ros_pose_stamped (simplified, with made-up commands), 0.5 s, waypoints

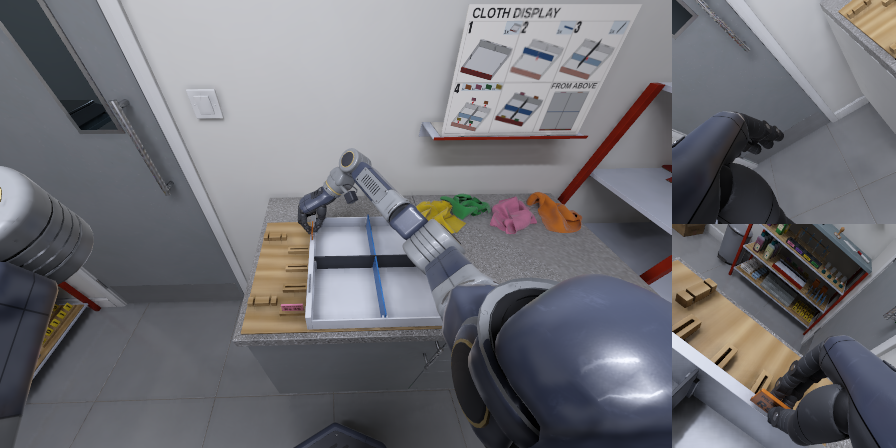R 618 -208 103, -5 10 -99, 30 95 8, 0, tips 15 39 125, 21 55 126, 6 53 125, -10 43 56, -22 42 51. L 357 383 264, 0 0 -100, -94 34 0, 96, tips 15 12 123, 21 -106 124, 4 -106 125, -13 -107 122, -28 -104 102. Base. Head -26 44. Camera 108 -36 645, 64 -32 -70, -44 -90 0
right_pose: {position: {x: 0.6175, y: -0.2078, z: 0.1030}, orientation: {x: -0.151, y: -0.987, z: -0.047, w: 0.031}}
right_gripper: {position: 0.0001}
right_thumb: {thumb_x: 0.0147, thumb_y: 0.0387, thumb_z: 0.1248}
right_index: {index_x: 0.0214, index_y: 0.0547, index_z: 0.1259}
right_middle: {middle_x: 0.0061, middle_y: 0.0527, middle_z: 0.1253}
right_ring: {ring_x: -0.0099, ring_y: 0.0430, ring_z: 0.0560}
right_little: {little_x: -0.0220, little_y: 0.0415, little_z: 0.0507}
left_pose: {position: {x: 0.3567, y: 0.3832, z: 0.2635}, orientation: {x: 0.575, y: -0.818, z: 0.000, w: 0.003}}
left_gripper: {position: 0.0960}
left_thumb: {thumb_x: 0.0151, thumb_y: 0.0120, thumb_z: 0.1231}
left_index: {index_x: 0.0211, index_y: -0.1057, index_z: 0.1242}
left_middle: {middle_x: 0.0040, middle_y: -0.1062, middle_z: 0.1253}
left_ring: {ring_x: -0.0125, ring_y: -0.1069, ring_z: 0.1215}
left_little: {little_x: -0.0281, little_y: -0.1044, little_z: 0.1022}
base: {forward: 0.0000, left: 0.0000, turn_left: 0.000}
head: {pan: -0.459, tilt: 0.772}

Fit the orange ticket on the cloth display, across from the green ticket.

right_pose: {position: {x: 0.6167, y: -0.2082, z: 0.1014}, orientation: {x: -0.151, y: -0.987, z: -0.046, w: 0.032}}
right_gripper: {position: 0.0199}
right_thumb: {thumb_x: 0.0150, thumb_y: 0.0292, thumb_z: 0.1245}
right_index: {index_x: 0.0210, index_y: 0.0639, index_z: 0.1256}
right_middle: {middle_x: 0.0061, middle_y: 0.0643, middle_z: 0.1249}
right_ring: {ring_x: -0.0099, ring_y: 0.0403, ring_z: 0.0607}
right_little: {little_x: -0.0215, little_y: 0.0399, little_z: 0.0553}
left_pose: {position: {x: 0.3568, y: 0.3837, z: 0.2633}, orientation: {x: 0.575, y: -0.818, z: 0.000, w: 0.003}}
base: {forward: -0.0001, left: 0.0000, turn_left: 0.000}
